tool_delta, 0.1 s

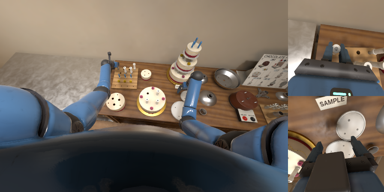R 350 744 388, 0 100 0, 99 0 -11, 94. L -277 747 713, 12 71 69, 98 0 -17, 24. Base. Camera 854, 0 90 43, 100 0 0

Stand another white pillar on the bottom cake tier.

R500500500 L517500481500500500494 B500500500
